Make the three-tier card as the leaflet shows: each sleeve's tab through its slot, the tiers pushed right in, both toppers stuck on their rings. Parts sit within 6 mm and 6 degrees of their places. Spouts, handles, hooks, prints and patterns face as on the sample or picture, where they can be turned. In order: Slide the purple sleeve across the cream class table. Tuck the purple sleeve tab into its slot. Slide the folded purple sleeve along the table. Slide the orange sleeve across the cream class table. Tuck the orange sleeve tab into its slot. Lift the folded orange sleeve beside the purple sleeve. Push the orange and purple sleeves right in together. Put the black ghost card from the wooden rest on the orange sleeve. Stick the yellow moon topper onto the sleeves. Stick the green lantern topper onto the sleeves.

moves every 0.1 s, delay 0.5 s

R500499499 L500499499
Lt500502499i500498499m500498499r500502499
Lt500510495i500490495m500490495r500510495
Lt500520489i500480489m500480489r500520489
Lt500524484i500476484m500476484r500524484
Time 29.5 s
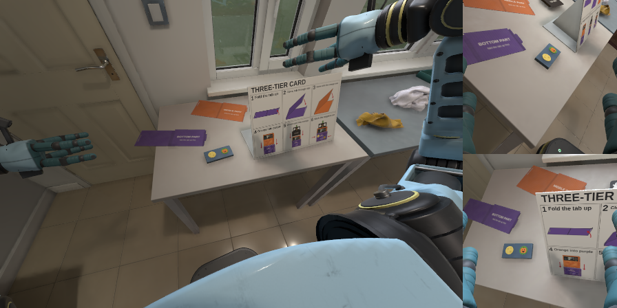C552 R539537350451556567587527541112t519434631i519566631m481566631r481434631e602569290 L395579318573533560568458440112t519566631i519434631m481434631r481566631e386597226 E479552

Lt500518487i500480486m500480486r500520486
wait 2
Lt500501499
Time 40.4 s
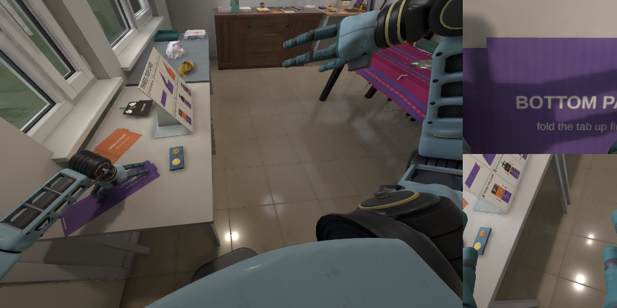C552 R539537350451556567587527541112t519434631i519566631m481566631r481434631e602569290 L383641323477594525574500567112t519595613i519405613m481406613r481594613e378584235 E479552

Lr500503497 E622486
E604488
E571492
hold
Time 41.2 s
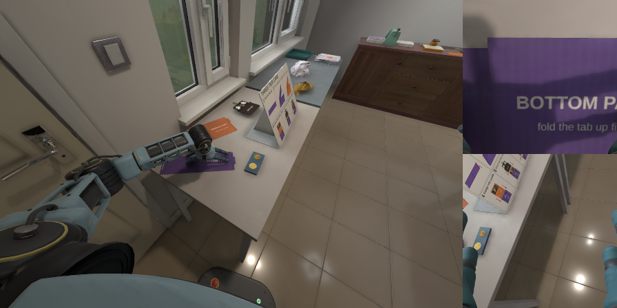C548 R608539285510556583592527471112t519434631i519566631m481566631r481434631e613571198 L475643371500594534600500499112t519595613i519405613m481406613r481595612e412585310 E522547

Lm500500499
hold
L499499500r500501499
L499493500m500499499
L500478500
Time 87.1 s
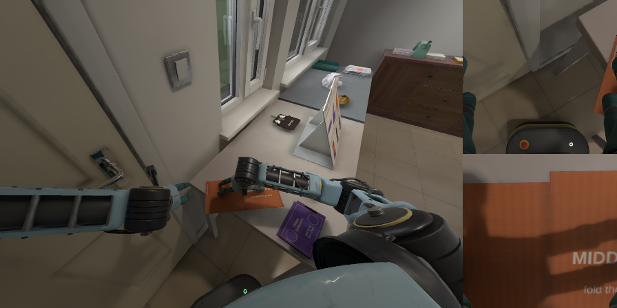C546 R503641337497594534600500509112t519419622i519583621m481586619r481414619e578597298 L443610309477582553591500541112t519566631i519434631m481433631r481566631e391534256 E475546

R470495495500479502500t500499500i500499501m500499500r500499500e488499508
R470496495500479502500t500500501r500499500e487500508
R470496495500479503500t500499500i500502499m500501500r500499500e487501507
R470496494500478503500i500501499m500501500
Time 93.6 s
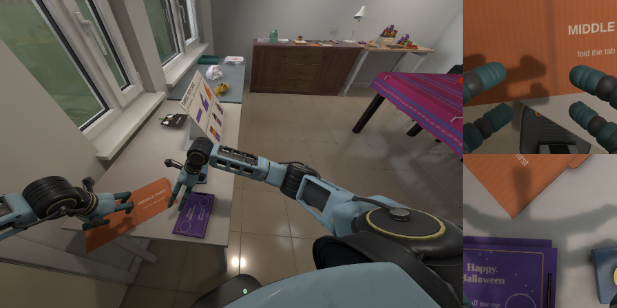C546 R443631329456590494506509599112t519421624i519579623m481579623r481421624e541595312 L393628304498597524586489550039t519527611i519472613m481473612r481529614e370547223 E475546

L477507497t500498499i500503499m500503499r500497499
Lt500501500i500499499m500498500r500501499
hold
Lr500501500
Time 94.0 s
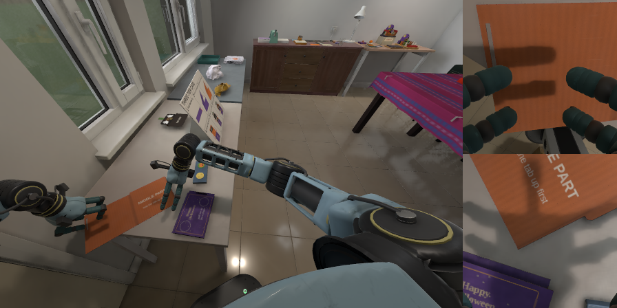C546 R433630328456588483481509598112t519421624i519579623m481579623r481421624e529591312 L370635301509599512582486555034t519525610i519474611m481475610r481526611e370550224 E475546

hold
hold
hold
R502500500
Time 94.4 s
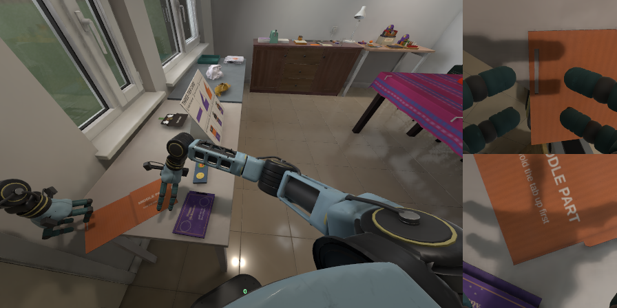C546 R430630327457588481474508596112t519421624i519579623m481579623r481421624e526590312 L364637300513599509581485557033t519524609i519475610m481476609r481525609e371552226 E475546

hold
hold
hold
R502510498501500497500 L505508500498500502500
R502520496501500495500 L508517500498501503500
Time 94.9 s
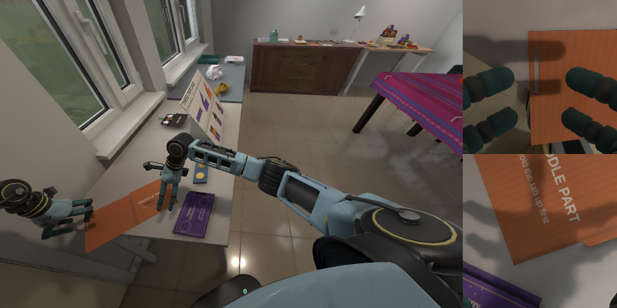C546 R430630327457588481474508596112t519421624i519579623m481579623r481421624e526590312 L364637300512599509581485557033t519525609i519475609m481475609r481525610e371552226 E475546

R501523495501500495500 L509521500498501503500
R499519495 L508518501
R496511495 L507511502
R495505495 L507505503
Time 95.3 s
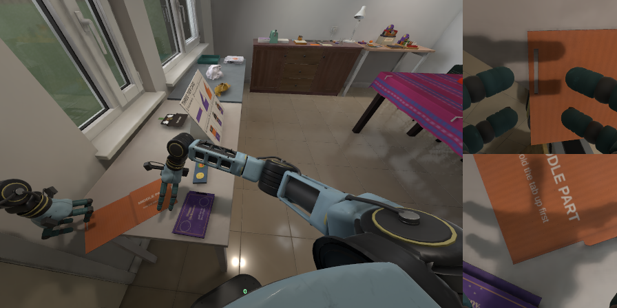C546 R430631328457588481474508596112t519421624i519579623m481579623r481421624e526590312 L364638300512599508581486557033t519525609i519475609m481475609r481525610e371552226 E475546

R496501495499500504500 L506501503
R497499496498500508500m500498501 L505500502
R498498496497501511500
R498497497496501513500m500497502e515509497 L503499501
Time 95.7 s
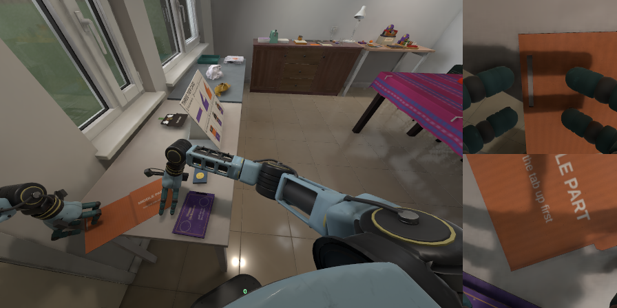C546 R430638326461590482475509596112t519421624i519579623m481579623r481421624e524591310 L367644301509599506582489556033t519525609i519475609m481475609r481525610e372555229 E475546

R497496496496501514500m500496502 Li500500501
R497495496496501513500
R496495495497500511500m500495503 Li500500501m500501500
R495496494497500508500m500494504
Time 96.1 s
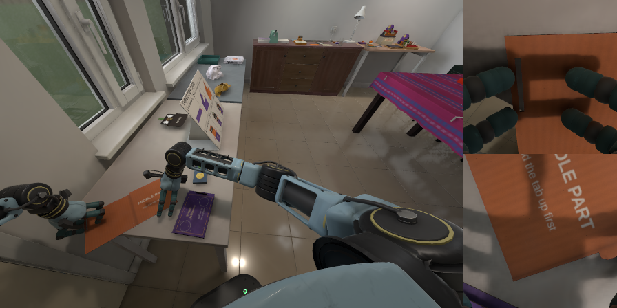C546 R428638325455587481475508596112t519421624i519579623m481581622r481421624e525593309 L368644302509599506582489556033t519525609i519475609m481475609r481525610e372555230 E475546

R494498494498500506500 Lm500501499
R493500494498500505500m500494504 Lm500502499
R494502495499499504500m500493503
R496504496499499503500
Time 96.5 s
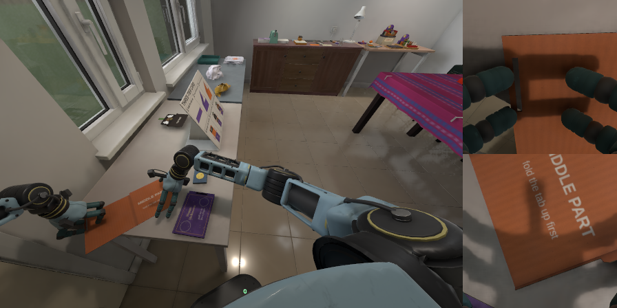C546 R427637324443579479475508597112t519421624i519579623m481581622r481421624e530597308 L368645302509599506582489556034t519525609i519475610m481474610r481525610e372555230 E475546

R498504497499499503500m500493504 Li500501500m500502498
Rm500493504
Lm500503498
R500502499499499501500m500491505
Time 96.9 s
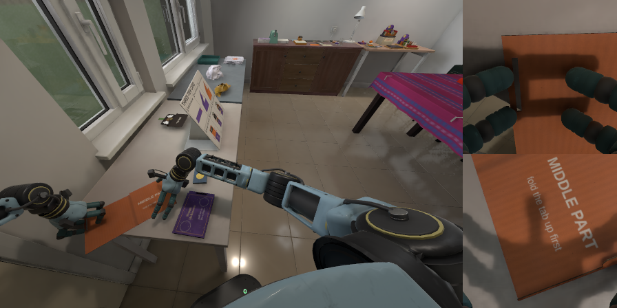C546 R424637323438576478476508597112t519421624i519579623m481580623r481421624e530598307 L368645302509599506582489556034t519525609i519474610m481474610r481525610e372555231 E475546

hold
R500502499498499501500
R500502498498499501500m500490506
Li500502499
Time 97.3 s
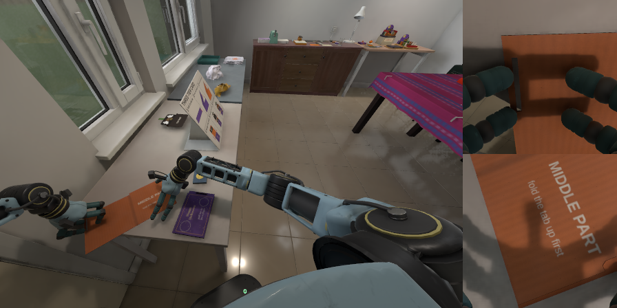C546 R424637322436574478475507597112t519421624i519579623m481581622r481421624e530599306 L368645302509599507582489556034t519525609i519474610m481475610r481525610e372555231 E475546

Rm500489506
R501502499498498501500
R501501499m500488506
R501501499498499502500
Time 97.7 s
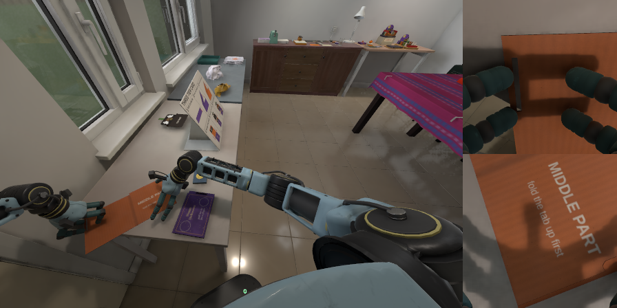C546 R424637322436573478476507597112t519421624i519579623m481581622r481421624e531600306 L368645302509599507582489556034t519525609i519474610m481475610r481525610e372555231 E475546

Rm500488506
R500500498m500488506 L502500500500500500500
R500496498498499501500m500488506
R501492498m500488506
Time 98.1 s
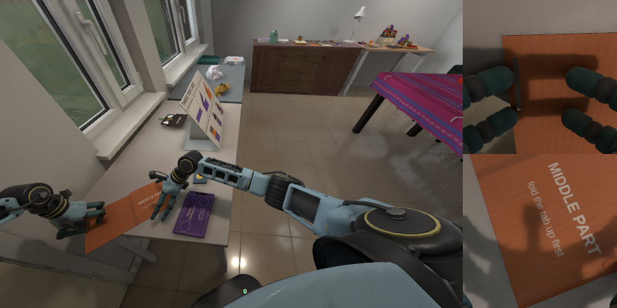C546 R424637322435573478475507597112t519421624i519579623m481580622r481421624e531600306 L368645302509599506582489556034t519525609i519475610m481475609r481525610e372555231 E475546

R503489500498499502500
R507489502498499502500
R510493505m500498501 L501499500501500498500
R512497507499500502500m500506497 L501498499503500495500m500499501
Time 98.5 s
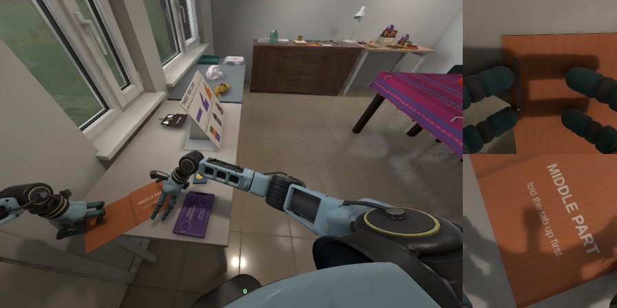C546 R424637322434572478476507597112t519421624i519579623m481578624r481421624e532600306 L368645302509599506582489556034t519525609i519475609m481475609r481525610e372555231 E475546

R511503507m500509496 L501498499505500494500i500500501
R508507505500500502500m500508496 L500497499505500493500i500499501
R504507501m500505497 L501497499505500493500
R500505499499500502500 L500498499505500493500m500499501
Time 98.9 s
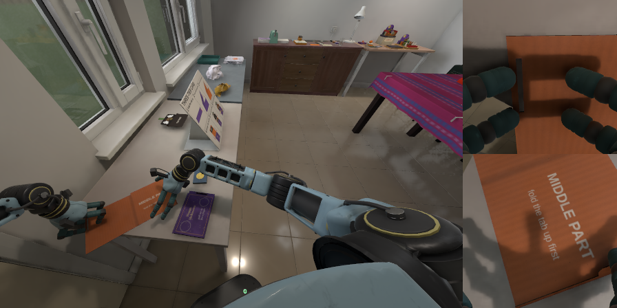C546 R425634323433570477475508596112t519421624i519579623m481569628r481421624e533600306 L368645302510599507582488556032t519525609i519476609m481477608r481525610e372555230 E475546

R497503497499500502500 L501498499505500493500i500498500
R496501496499500502500 L501498499505500493500
L501495499507500490500
R499499498500500501500 L501490499510500486500i500499501
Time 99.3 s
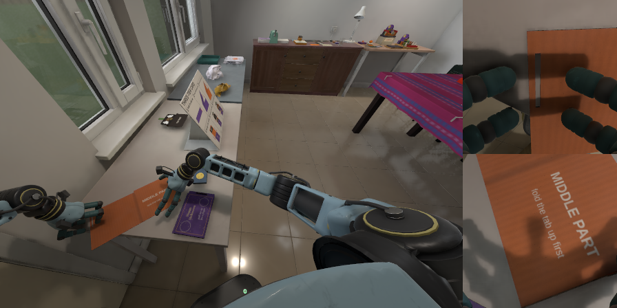C546 R428635325431569476475508596112t519421624i519579623m481577624r481421624e536601306 L368644302517598512581479555032t519525609i519476609m481476609r481525610e371556228 E475546

L500483499512500483500m500499500
R501499499 L501476499512500483500
L502469501510500487500
L506464503506500492500i500501500
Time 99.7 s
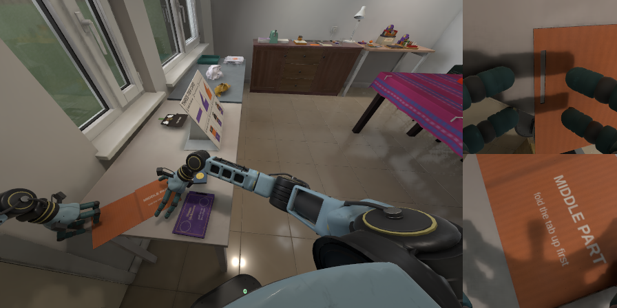C546 R427636324430567476475509596112t519421624i519579623m481578623r481421624e535601305 L368643302526595517578469554033t519525609i519475609m481476610r481525610e371558225 E475546

L510459506503500496500
L514457508
L520456512e499484500
L523457514e500484504
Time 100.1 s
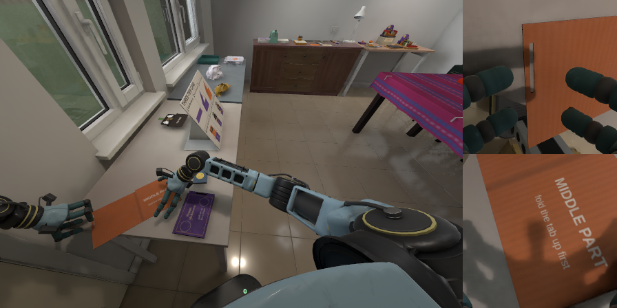C546 R426636324430567476474508596112t519421624i519579623m481578623r481421624e535602305 L369637302542586529571449549034t519525609i519474610m481475610r481525610e370560220 E475546

L518469511
L511483506
hold
hold
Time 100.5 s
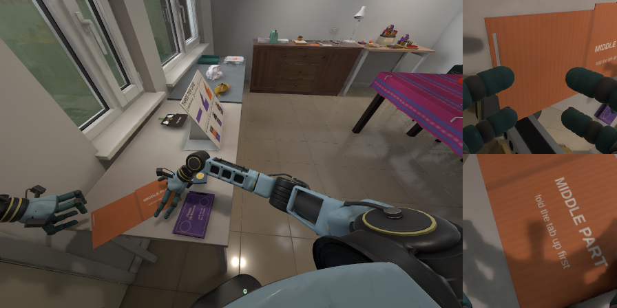C546 R426636324430567476474508596112t519421624i519579623m481578623r481421624e535602305 L373623305545584531569445547033t519525609i519475610m481475610r481525610e369556217 E475546

hold
hold
hold
hold
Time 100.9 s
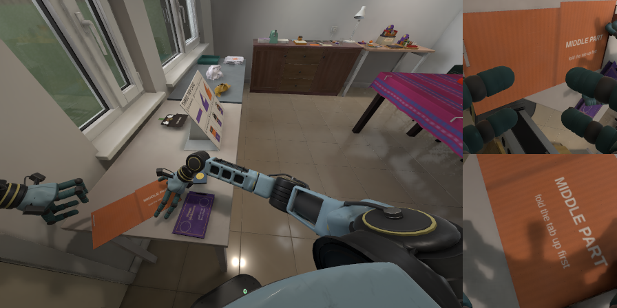C546 R426637324430567476474508596112t519421624i519579623m481578623r481421624e535602305 L377616308545584531569445548033t519525609i519475610m481475610r481525610e369553218 E475546

R502499499 L502499499
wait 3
R500493500 L498506498496500506500
R499488501 L494515497492500511500
R502484503499501501500 L490525495490500515500
R507484505 L487532492489500517500
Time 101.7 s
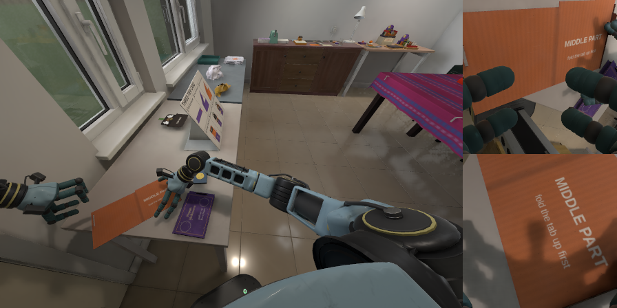C546 R427636323430567476475508596112t519421624i519579623m481578623r481421624e535602305 L377616308545584531569445547033t519525609i519475610m481475610r481525610e369553218 E475546

R515489509 L486538490488500518500
R520496512500500500500 L485542489488500518500
R520506513 L491547493489500517500
R516513510 L497548497490500515500e508509528
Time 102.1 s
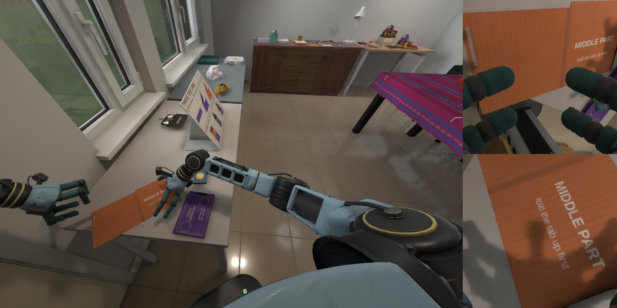C546 R426634324430567476475508596112t519421624i519579623m481578623r481421624e535601306 L375620307537589525574455551033t519525609i519475610m481475610r481525610e370552220 E475546

R509515506 L503539501493500511500e508508525
R503512501e500501500 L505525503496500507500e507504520
R500507498 L506511502
R498503497 L505504502
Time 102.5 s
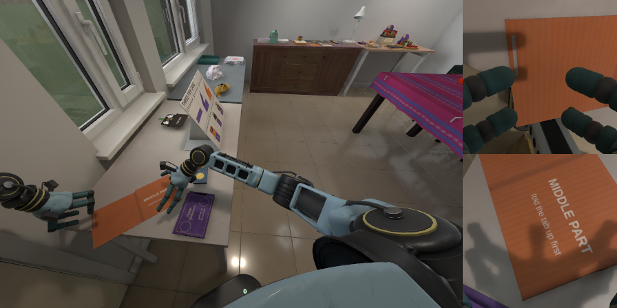C546 R431632327429566476475509596112t519421624i519579623m481578623r481421624e539601307 L370634304519597513580477555033t519525609i519475610m481475610r481525610e371554226 E475546

R499501497 L504501501500500501500
hold
hold
Li500499500
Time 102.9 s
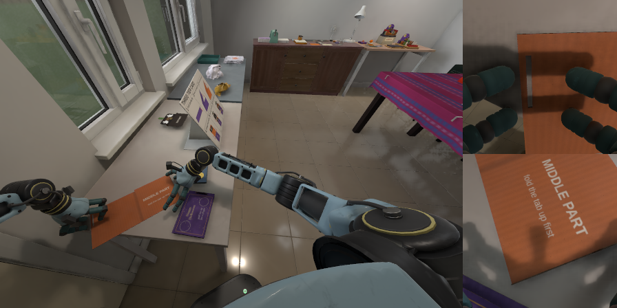C546 R433635328429566476475509596112t519421624i519579623m481578623r481421624e540601306 L370644304509599506582489556033t519525609i519475610m481475610r481525610e373555232 E475546

hold
hold
R499499499 L502499500501500499500
R498499498 L503499500501500498500
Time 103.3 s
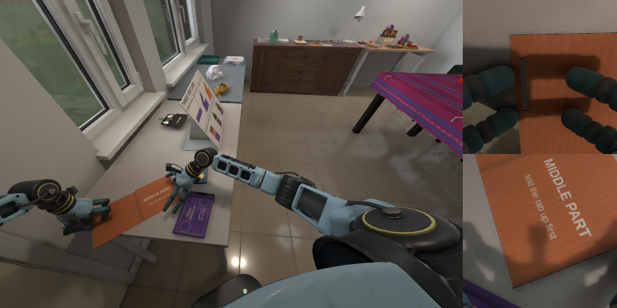C546 R433636328429566476475509596112t519421624i519579623m481578623r481421624e540601306 L371645305509599506582490556033t519525609i519475610m481475609r481525610e373555233 E475546

R497499497 L503499500503500496500
R496499496 L503498500504500494500
R496499496 L502498500505500492500
R497500496 L501498500506500492500m500500501
R498500497 L501498500506500491500
R498500497 L501497499507500491500
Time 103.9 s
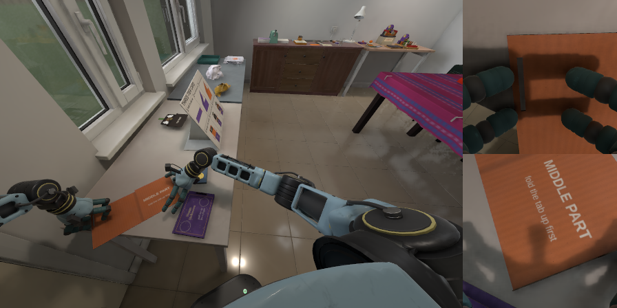C546 R432636328429566476475509596112t519421624i519579623m481578623r481421624e539601306 L371644305510599507582487556034t519525609i519475609m481475609r481525610e373556232 E475546

L501494499509500488500
Rm500499501 L501490499511500485500
L501483499512500483500
R501499499m500498502 L501476500512500483500i500501499m500501499
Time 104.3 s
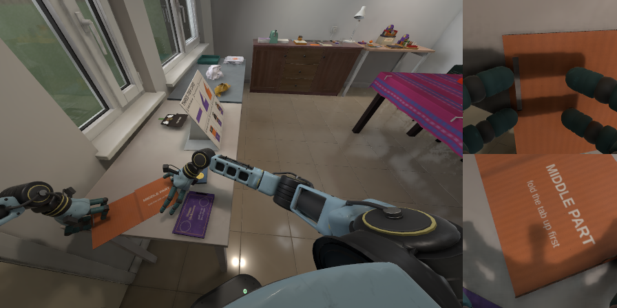C546 R430636327429567476475509597112t519421624i519579623m481579623r481421624e538601306 L372644305519597513580477555034t519525609i519475609m481475609r481525610e372557229 E475546

Rm500497502 L503469501509500487500
L506464503506500492500
Rm500496503 L510460506503500496500
Rm500496503 L515457508
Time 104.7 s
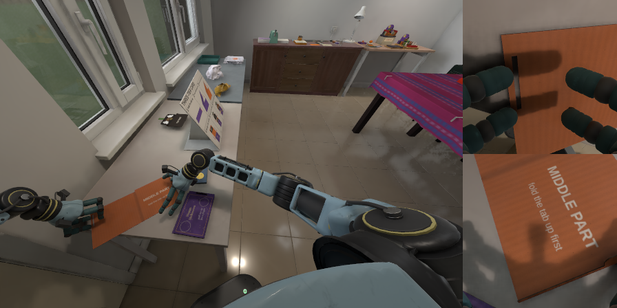C546 R430636326429567476475509597112t519421624i519579623m481581622r481421624e538601306 L372641305534591523575459551034t519525609i519474610m481475610r481525610e371560224 E475546

Rm500495503 L520456512
L523457514
L518469512
L512483507
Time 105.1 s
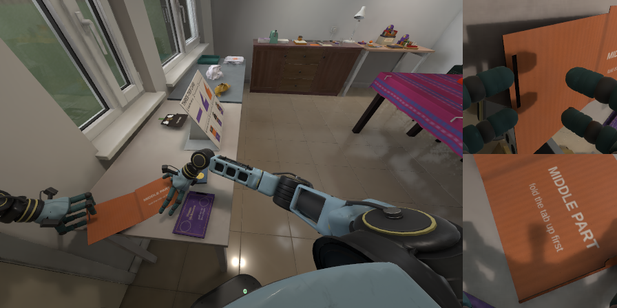C546 R430636327429567476476509597112t519421624i519579623m481580622r481421624e538601306 L374630306544584531569446548033t519525609i519475609m481475609r481525610e370558220 E475546

Rm500497501
hold
hold
Re498500499 L514486508501500499500m500500501e501493507
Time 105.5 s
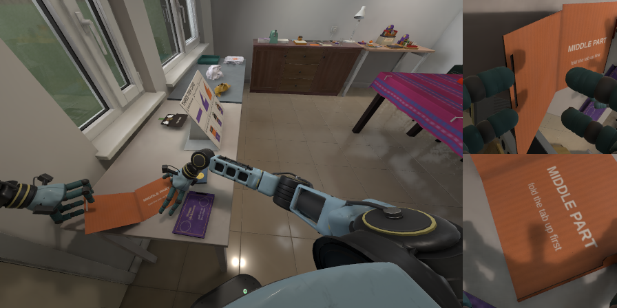C546 R430636327429567476475509597112t519421624i519579623m481578624r481421624e538601306 L379617310544584531569446548033t519525609i519475609m481475609r481525610e369554220 E475546

Rm500498501 L528474518501500498500
R501500499500500501500 L541468527502500497500i500500501m500499501
R502500500499500502500 L547471531503500496500
R501499500499500503500 L550479533503500496500
R501499500499500503500 L551488534503500496500
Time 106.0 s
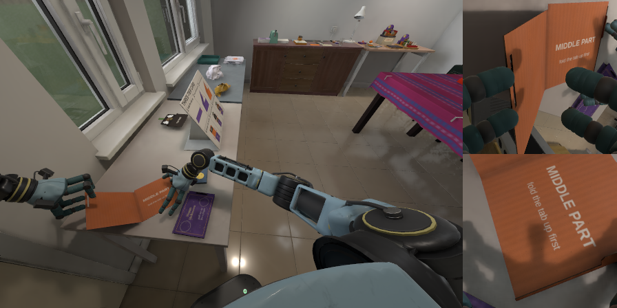C546 R430636327429567476475509597112t519421624i519579623m481578624r481421624e538601306 L381615311545584531569446548033t519525609i519475609m481475609r481525610e370553220 E475546

R501499499499500503500m500499501 L549500533503500496500i500499500
R502499499499500503500 L545511530504500496500i500499500
R502499499499500503500 L538521525504499495500e510511525
R501499500499500503500m500499500 L532528520505499494500e509515519
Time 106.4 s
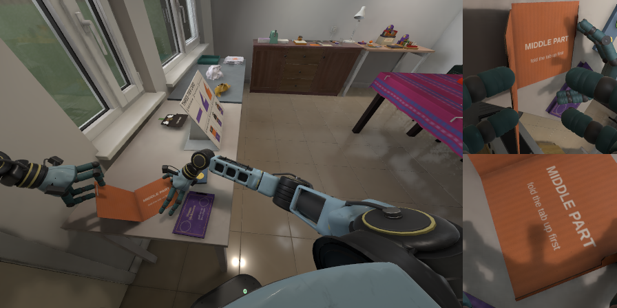C546 R430636327429566476475509597112t519421624i519579623m481578624r481421624e538602305 L393606320548582533567442546033t519525609i519476609m481475609r481525610e371550227 E475546

R501500500499500503500 L525530515
R502500500499500503500 L520530513501500499500
R504500500499500503500m500501500 L518527512496500506500
R505499501499500503500 L518526512491500513500
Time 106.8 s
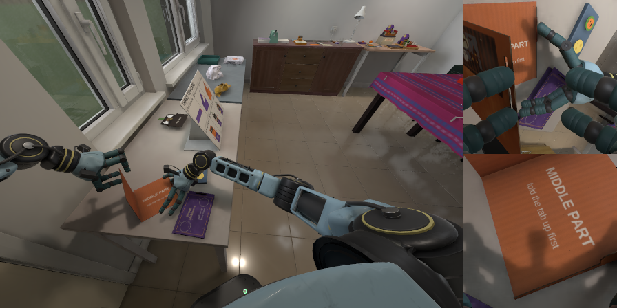C546 R430636326426563475475509596112t519421624i519579623m481578624r481421624e539603304 L409606331551579535565438544034t519525609i519475610m481475610r481525610e375552237 E475546

R507499504m500501500 L519524511488500518500
R510499506 L518524511487500520500
R516498510501500499500 L516524509487500521500
R522497514501500497500 L514525509487499520500
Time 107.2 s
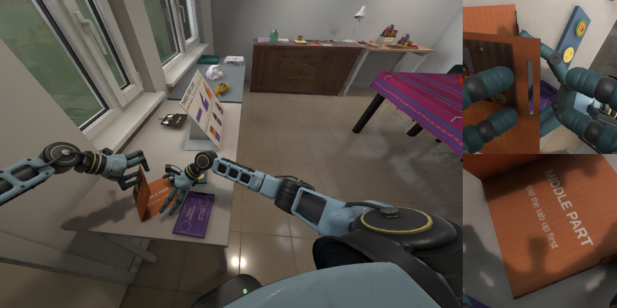C546 R430636327424560475475509596112t519421624i519579623m481577624r481421624e540603304 L417616336554576537562435543034t519525609i519475610m481475610r481525610e378556243 E475546

R528493519502499494500 L512524507488499519500
R532489522502499492500 L511524507491499515500
R533486523503499490500 L509523505
R531485521503499489500 L507522504500500502500
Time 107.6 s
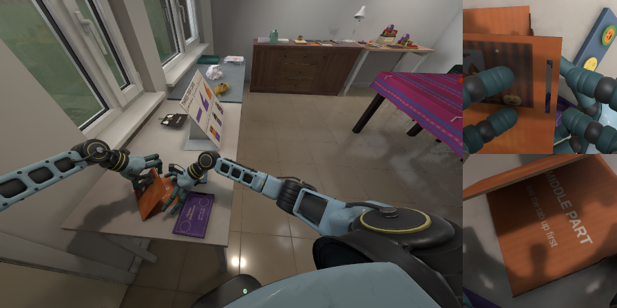C546 R432636328423559474475509596112t519421624i519579623m481579624r481421624e542604303 L422624340539589526573454550034t519525609i519475610m481475610r481525610e387553255 E475546

R524487516503499490500 L506520502503500497500
R517489511502499491500 L504517502504500494500
R510493506502500493500 L503513501505500494500
R505496503501500496500 L501509500504500495500
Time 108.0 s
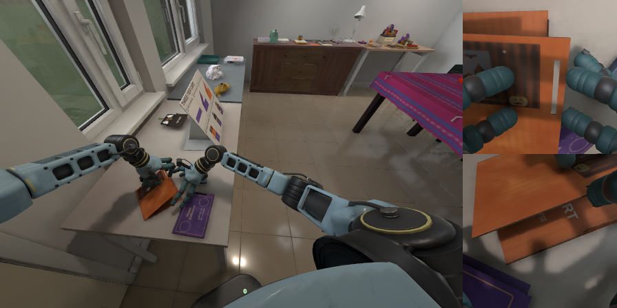C546 R442633334427564475475509596112t519421624i519579623m481579624r481421624e547600307 L426633342520597514580476555034t519525609i519475610m481475610r481525610e399554265 E475546

L501507499504500496500
L501506499503500496500
L501505499
hold
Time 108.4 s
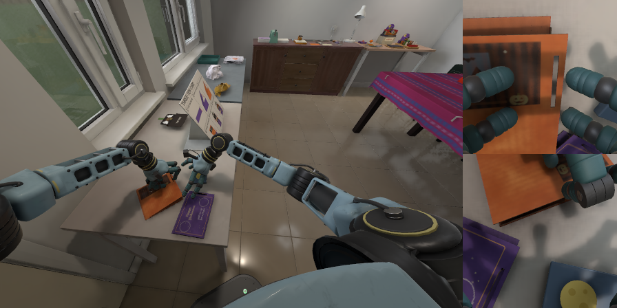C546 R450630340435572477475509596112t519421624i519579623m481579624r481421624e549596310 L428640344523596515579472555034t519525609i519475610m481475610r481525610e400559265 E475546

Lm500499501
hold
Li500499502
Lm500498502
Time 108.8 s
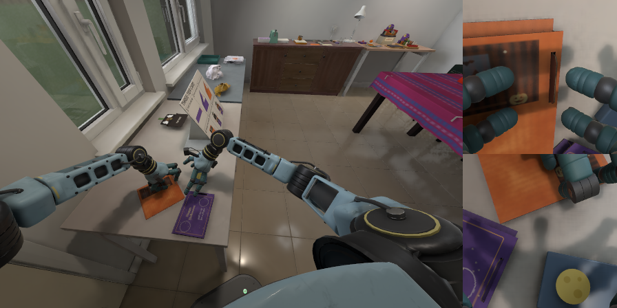C546 R450629341437574477475509597112t519421624i519579623m481579624r481421624e549596311 L428642344527594519577466554033t519525609i519475609m481476609r481525610e398561264 E475546

Li500498502
R500500499 Lm500497502
R499500499 Li500497503m500497503
Lm500496503
R499500499
Li500497503m500496503
Li500496503
Lm500495503
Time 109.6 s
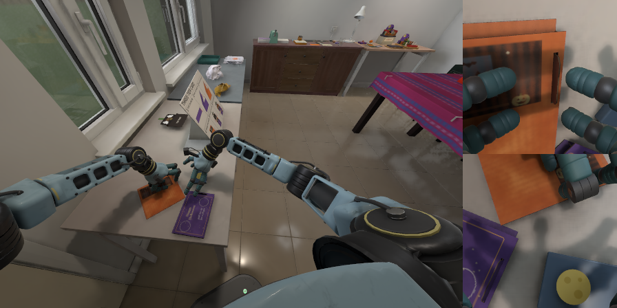C546 R450629341437574477475509597112t519421624i519579623m481579624r481421624e549596311 L428642344528594520577466553032t519525609i519476608m481477608r481525610e398561264 E475546

Li500496503
Rt500501500m500499500 Lm500495503
Rt500504502i500496502m500496502r500504502
Rt500508505i500492505m500492505r500508505 Li500496503
Rt500510507i500489507m500490507r500511507
Rt500509505i500491506m500491506r500509506
Ri500494504 Li500495503m500494503
hold
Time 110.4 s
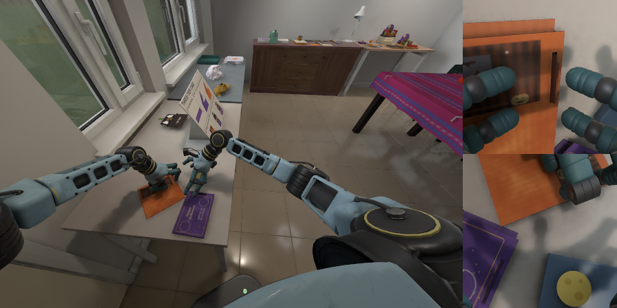C546 R450629341437574477475509597112t519423624i519578624m481577624r481422624e548596311 L428642344528594520577466554033t519525609i519476609m481476609r481525610e398561264 E475546

Lm500494504
Rr500501500
Rt500513500i500488500m500488500r500513500 L500500498t500498499i500501500m500501500r500498499
L500493498t500494497i500509496m500509496r500491496
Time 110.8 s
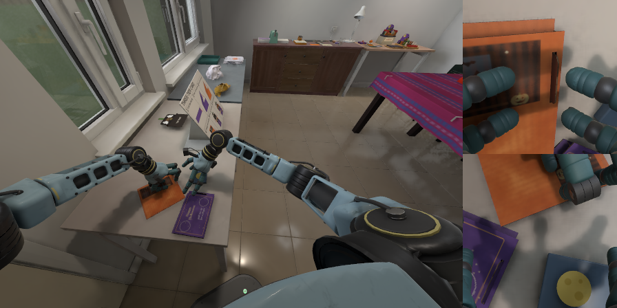C546 R450629341437574477475509597112t519433631i519568630m481568631r481432631e548596311 L428642345528594520577466554033t519525609i519476609m481476609r481525610e398561264 E475546

Rt500512500i500489499m500490499r500511499 L500484498t500489493i500516490m500516490r500484490
Rt500512500i500490499m500490499r500510499 L500474499t500488493i500519488m500519488r500482488
R505500502497504497500t500512494i500489500m500489500r500511499 L504475498t500501502i500496503m500496503r500504503
R514501508491513493500t500512489i500488493m500488495r500512493e504493504 L511483497
R522503515486521488500t500516483i500487488m500488489r500513487 L518493497499500501500i500489507
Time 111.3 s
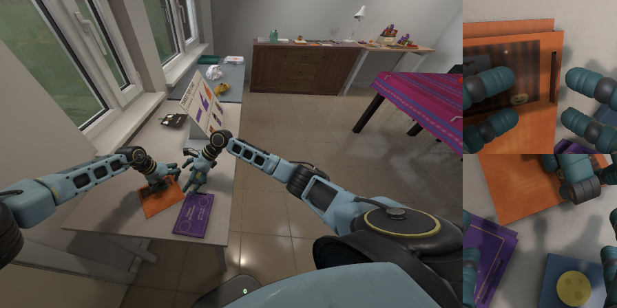C546 R450629341437574477475509597098t519444631i519558632m481558632r481442632e548596311 L428642344528594519577466554029t519523608i519477609m481477609r481522609e398561264 E475546

R527503519483525485500t500514486i500483483m500483483r500517483 L522498497
R529504521483526484500t500510489i500486485m500486484r500514485 L523500497t500501500
R529503520483527484500t500508494i500490489m500489488r500510489 L524500497
R528504520482527484500t500504497i500492493m500492492r500508493 L523500497500500501500
